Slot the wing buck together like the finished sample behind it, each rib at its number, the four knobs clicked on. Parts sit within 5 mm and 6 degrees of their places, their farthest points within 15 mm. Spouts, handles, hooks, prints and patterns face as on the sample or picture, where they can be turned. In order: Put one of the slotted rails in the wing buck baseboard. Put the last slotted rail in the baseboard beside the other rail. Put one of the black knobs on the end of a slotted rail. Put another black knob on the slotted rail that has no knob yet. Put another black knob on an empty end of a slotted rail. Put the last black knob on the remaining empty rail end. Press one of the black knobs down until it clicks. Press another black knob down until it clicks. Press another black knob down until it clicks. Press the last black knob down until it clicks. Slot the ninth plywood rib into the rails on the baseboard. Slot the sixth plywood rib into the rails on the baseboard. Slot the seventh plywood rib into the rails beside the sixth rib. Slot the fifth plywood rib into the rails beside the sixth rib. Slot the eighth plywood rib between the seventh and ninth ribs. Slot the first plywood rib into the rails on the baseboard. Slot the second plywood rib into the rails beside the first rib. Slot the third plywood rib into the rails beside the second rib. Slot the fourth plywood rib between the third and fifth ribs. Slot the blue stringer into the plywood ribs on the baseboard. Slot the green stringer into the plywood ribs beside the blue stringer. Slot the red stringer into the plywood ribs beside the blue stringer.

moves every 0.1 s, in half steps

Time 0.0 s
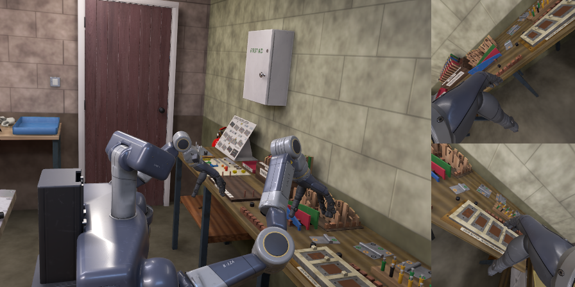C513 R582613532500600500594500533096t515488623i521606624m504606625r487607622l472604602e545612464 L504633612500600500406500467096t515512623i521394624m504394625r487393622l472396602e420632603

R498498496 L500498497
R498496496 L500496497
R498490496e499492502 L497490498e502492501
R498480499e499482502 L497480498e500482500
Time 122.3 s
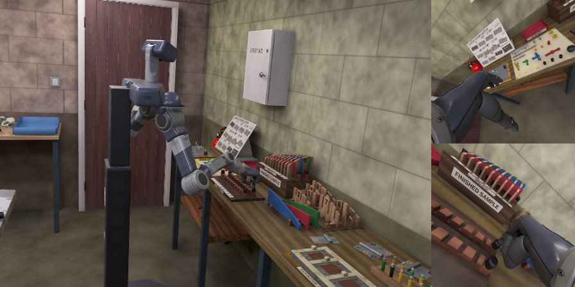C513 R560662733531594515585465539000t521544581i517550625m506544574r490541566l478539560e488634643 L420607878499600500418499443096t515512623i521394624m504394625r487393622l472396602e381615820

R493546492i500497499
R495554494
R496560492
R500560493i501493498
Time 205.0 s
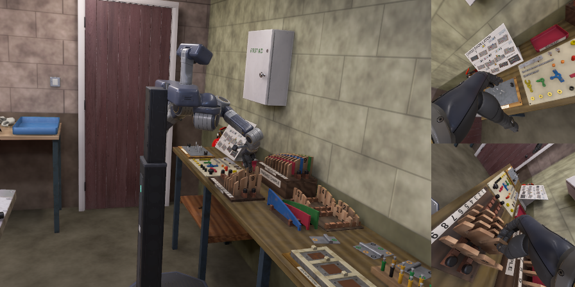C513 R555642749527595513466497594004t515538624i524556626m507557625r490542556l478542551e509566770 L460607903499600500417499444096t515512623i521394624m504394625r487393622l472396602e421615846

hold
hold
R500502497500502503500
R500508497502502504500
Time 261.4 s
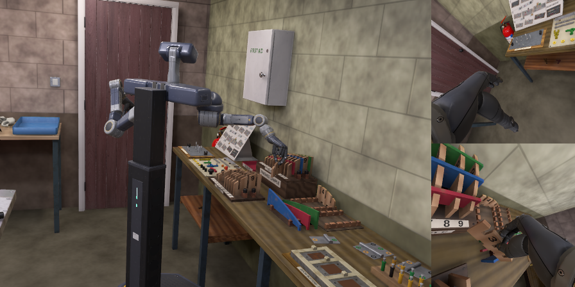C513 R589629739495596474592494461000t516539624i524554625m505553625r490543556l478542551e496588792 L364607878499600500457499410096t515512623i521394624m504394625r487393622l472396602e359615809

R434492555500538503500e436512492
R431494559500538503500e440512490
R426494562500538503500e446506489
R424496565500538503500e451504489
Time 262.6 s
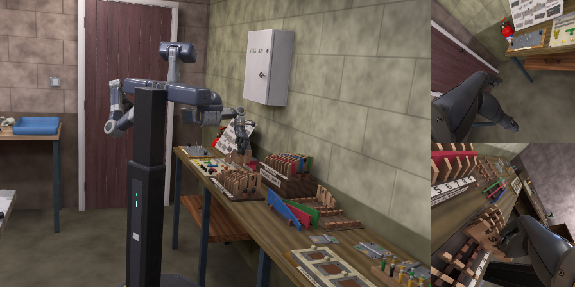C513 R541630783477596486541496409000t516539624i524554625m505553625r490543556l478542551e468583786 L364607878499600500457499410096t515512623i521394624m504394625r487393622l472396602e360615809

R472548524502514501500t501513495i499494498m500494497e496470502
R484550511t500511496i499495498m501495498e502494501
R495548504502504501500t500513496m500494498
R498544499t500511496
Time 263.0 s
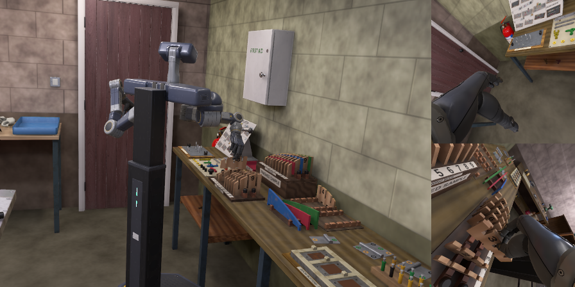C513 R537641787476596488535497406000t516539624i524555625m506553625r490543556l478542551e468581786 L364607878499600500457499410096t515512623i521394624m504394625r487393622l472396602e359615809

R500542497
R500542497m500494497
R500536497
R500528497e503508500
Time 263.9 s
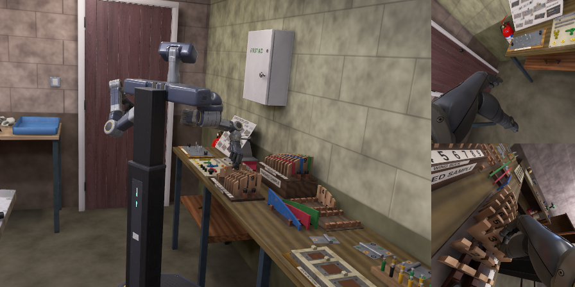C513 R536652787476596488535497406000t516539624i524555625m506553625r490543556l478542551e469587786 L364607878499600500457499410096t515512623i521394624m504394625r487393622l472396602e359615809

R501498498500496500500
R500500500500494497500
R498502499498494496500
R500502497498494496500
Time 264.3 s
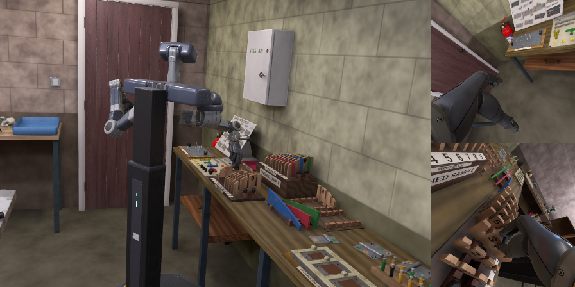C513 R536652787478597486538495408000t516539624i524555625m506553625r490543556l478542551e468588785 L364607878499600500457499410096t515512623i521394624m504394625r487393622l472396602e359615809

R501502498500492497500
R501502498500492497500
R500502497498494496500
R500502497497494498500
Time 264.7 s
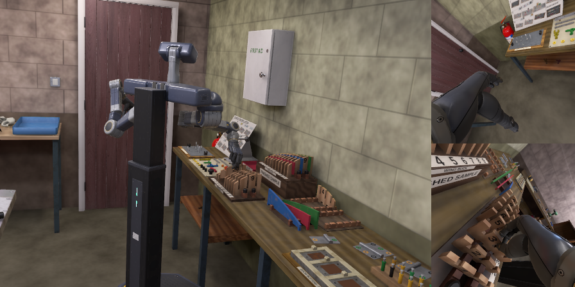C513 R536653787482597484543493410000t516539624i524555625m506553625r490543556l478542551e466589784 L364607878499600500457499410096t515512623i521394624m504394625r487393622l472396602e359615809

R500504497498494499500
R500508497
R500514497501498498500
R500518497
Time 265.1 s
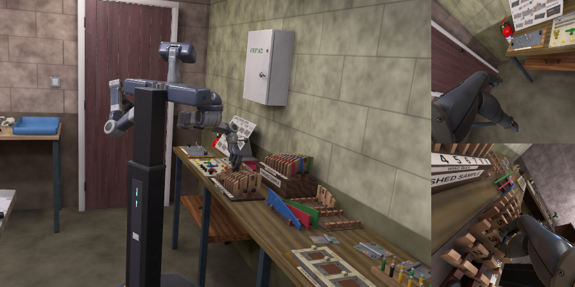C513 R536655787483597483545492411000t516539624i524555625m506553625r490543556l478542551e465591783 L364607878499600500457499410096t515512623i521394624m504394625r487393622l472396602e359615809

R500518497
R501518496t500512496
R501518496t500513496i498494498m500493497e506502502
R501516498t500515494i498493497m500493496
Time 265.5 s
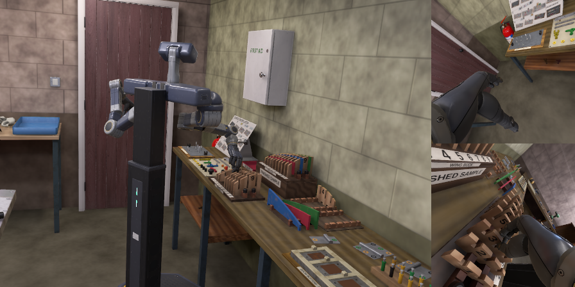C513 R537658787483597483545492411000t516540624i523555625m507553625r490543556l478542551e465592783 L364607878499600500457499410096t515512623i521394624m504394625r487393622l472396602e360615809

R498514499m499492496
R500506497t500515494
Rt500513496i499494498m499493497
Rt500514495i499493498
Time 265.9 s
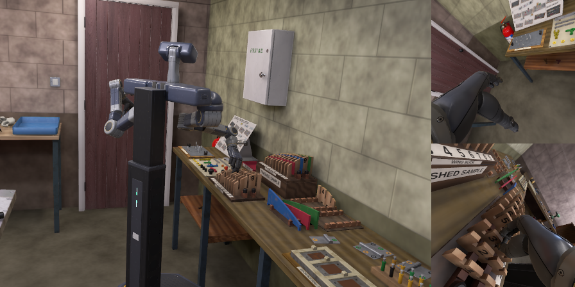C513 R537660787483597483545493411000t516540624i523555625m506553625r490543556l478542551e466593783 L364607878499600500457499410096t515512623i521394624m504394625r487393622l472396602e360615809

Rt500513496i499494498
Rt500511496m499494497
Rt500510496
Ri499495498
hold
R500504497
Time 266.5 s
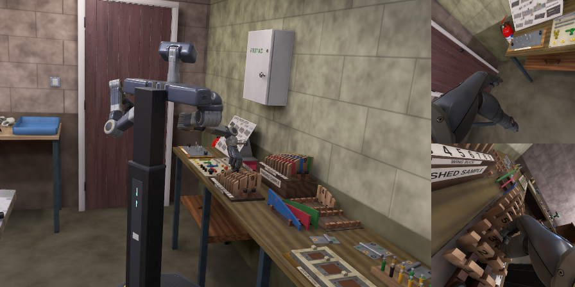C513 R537660787483597483545492411000t516540624i523555625m506553625r490543556l478542551e466593783 L364607878499600500457499410096t515512623i521394624m504394625r487393622l472396602e360615809

R500506497
Rt500506498i500498499m500498498r500499502l500499501
Rt499498500i500503500m501505500r500499504l501499503
Rt499492500i500507500m501509500r500498508l501498507
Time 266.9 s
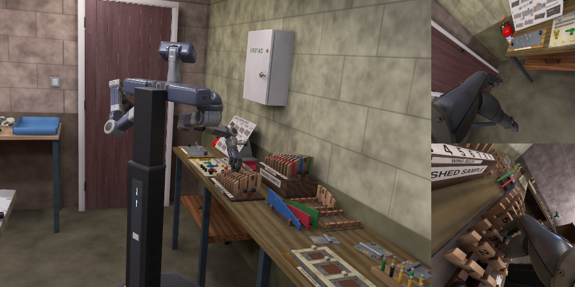C513 R537660787483597483545493411002t516539624i524557625m506555625r490541558l478540553e466593783 L364607878499600500457499410096t515512623i521394624m504394625r487393622l472396602e360615809

Rt499491500i500507500m501509500r500499505l500499505
Rt499490501m500506500l500499503
Rt499491501r500500502l500500502
Rt498492501
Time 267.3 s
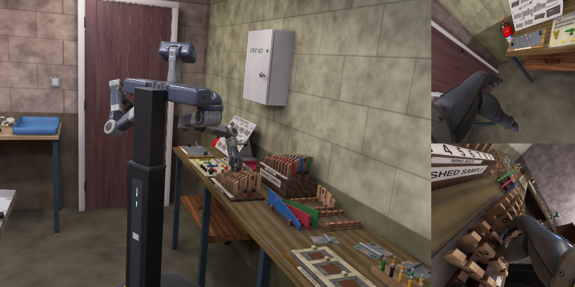C513 R537660787483597483545493411017t516531624i524563625m506563625r490540564l478539557e466593783 L364607878499600500457499410096t515512623i521394624m504394625r487393622l472396602e360615809

Rt498492501r500500502
Rt499499500r500500502l500500502
Rt500503500
hold
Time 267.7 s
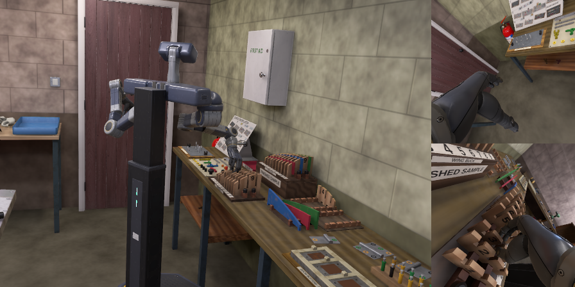C513 R536660787483597483545493411020t514529624i524563625m506563625r490540566l478539560e466593783 L364607878499600500457499410096t515512623i521394624m504394625r487393622l472396602e360615809

Rt501503500
R502496497
R501478496
R502454494
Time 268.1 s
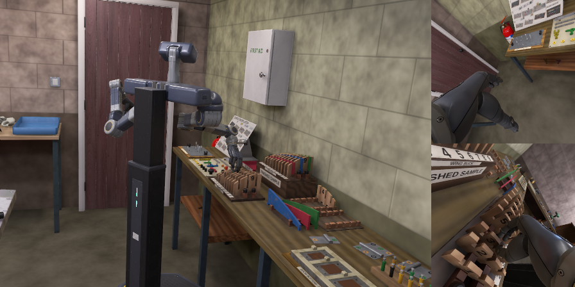C513 R537657787483597483545493411018t516530624i524563625m506563625r490540566l478539560e465592783 L364607878499600500457499410096t515512623i521394624m504394625r487393622l472396602e360615809

R515430484500494500500e494472505
R531420468499488502500e494468505
R554440448497480500500e499482504
R572470434497472498500e508500503
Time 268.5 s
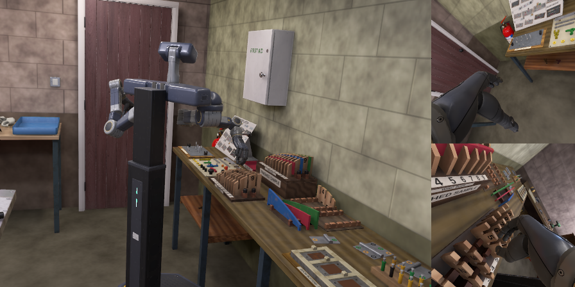C513 R546643779485597480555492417018t516530624i524563625m506563625r490540566l478539560e464587784 L364607878499600500457499410096t515512623i521394624m504394625r487393622l472396602e359615809

R579488427497470498500e510512503
R581498425498470499500e522516507
R582502427498468499500e528516509
R583502429498468496500e534514511
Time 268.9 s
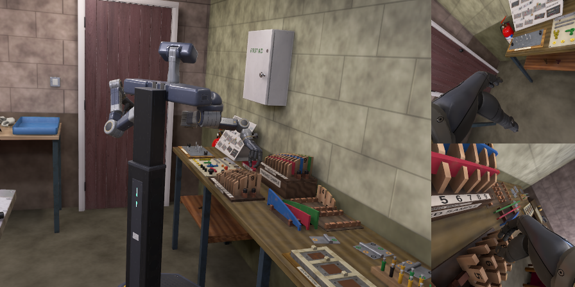C513 R564642763490597476573490432018t516530624i524563625m506563625r490540566l478539560e469589786 L364607878499600500457499410096t515512623i521394624m504394625r487393622l472396602e359615809

R584504431498468496500e542510514
R586504432498468496500e555504516
R589506434498466496500e566494519
R591508438498466496500
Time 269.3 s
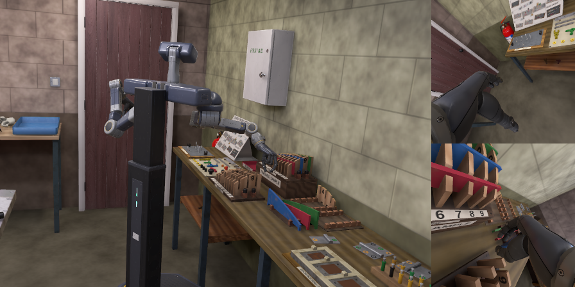C513 R583643749499596472587488453018t516530624i524563625m506563625r490540566l478539560e482589790 L364607878499600500457499410096t515512623i521394624m504394625r487393622l472396602e359615809

R593508442500466497500
R593506445501466496500e606468512
R597508447499464494500e613468502
R600510453499464494500
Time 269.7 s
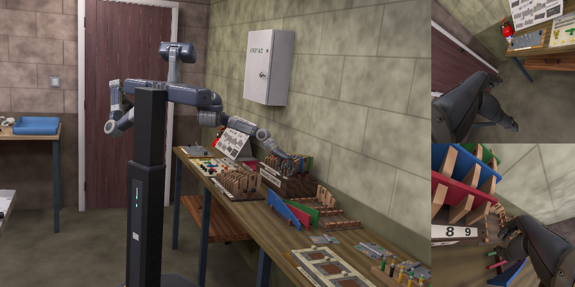C513 R604645737508596472596486477018t516530624i524563625m506563625r490540566l478539560e505583792 L364607878499600500457499410096t515512623i521394624m504394625r487393622l472396602e359615809

R603510459499464494500
R604512465499464494500
R606514475502464494500
R607516480502462494500
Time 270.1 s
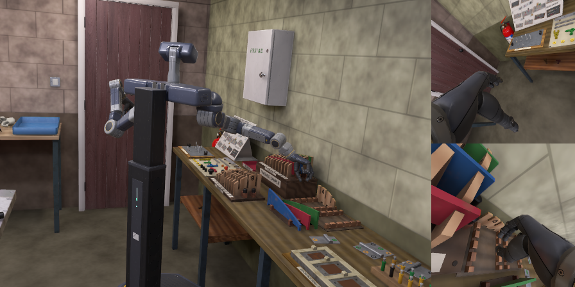C513 R627647730517595474598483503018t516530624i524563625m506563625r490540566l478539560e527592784 L364607878500600499457499410096t515512623i521394624m504394625r487393622l472396602e359615809

R606516482502462494500e589544434
R605518483501464496500e587526430
R594516485502468497500e578520429
R577518487502472497500e563514435
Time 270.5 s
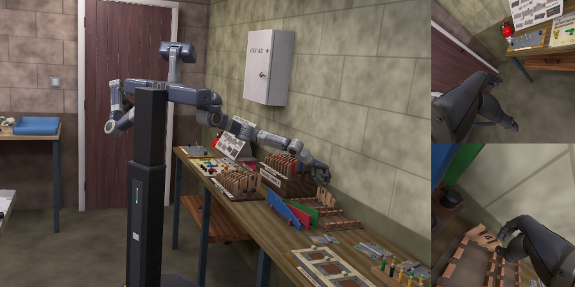C513 R648650727525595479594481527018t516530624i524563625m506563625r490540566l478539560e545599770 L364607878499600500457499410096t515512623i521394624m504394625r487393622l472396602e359615809

R549522494502482497500
R524522498502492497500
R507516500
R502506501503498500500
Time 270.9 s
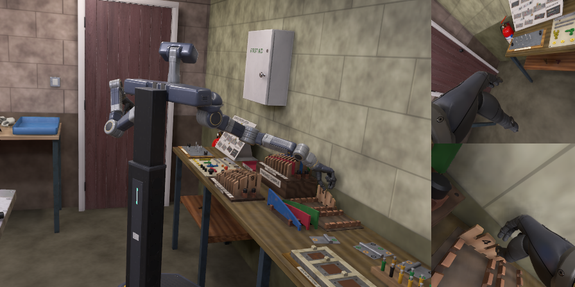C513 R653654726528594481592479533018t516530624i524563625m506563625r490540566l478539560e551601763 L364607878499600500457499410096t515512623i521394624m504394625r487393622l472396602e359615809

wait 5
R498500499
hold
R498500499
hold
hold
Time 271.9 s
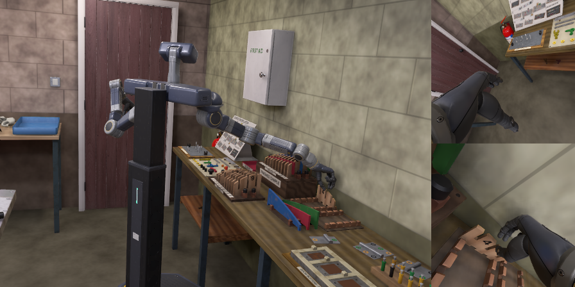C513 R653654727527595482592479533018t516530624i524563625m506563625r490540566l478539560e551601763 L364607878499600500457499410096t515512623i521394624m504394625r487393622l472396602e359615809

R500512497
R500524497
R498528496
R500524497
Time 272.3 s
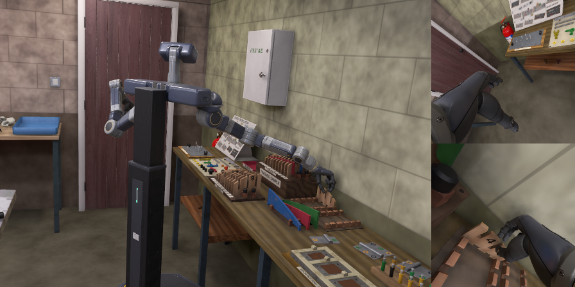C513 R653658726527595482592479533018t516530624i524563625m506563625r490540566l478539560e551603762 L364607878499600500457499410096t515512623i521394624m504394625r487393622l472396602e359615809

R498514499
R498504499
hold
Rt499503500i500496500m500496500
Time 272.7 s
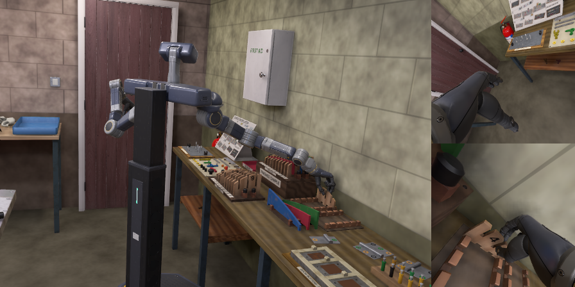C513 R653660726527595482592479533018t515531624i524563625m506563625r490540566l478539560e550604761 L364607878499600500457499410096t515512623i521394624m504394625r487393622l472396602e359615809

R500498497500502500500t499504500i500495500
Rt500504500i500495500m500495500
Rt500504500i500495500m500495500
Rt500504500i500495500m500495500
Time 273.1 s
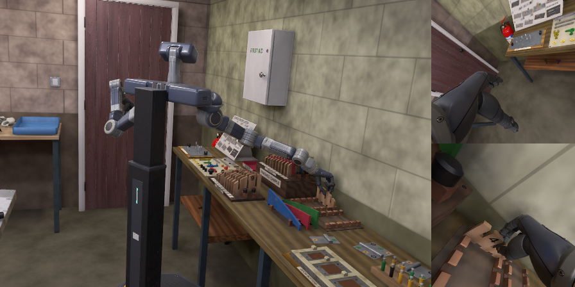C513 R653660726527595482592480532007t515535624i524557626m506557625r490540566l478539560e550604761 L364607878499600500457499410096t515512623i521394624m504394625r487393622l472396602e359615809

Rt500504500i500495500m500495500
Rt500499500i500494500m500500499
Rt501506498i499498499m500498499l501500499
Rt501513495i498496497m499496497r500500497l501500497
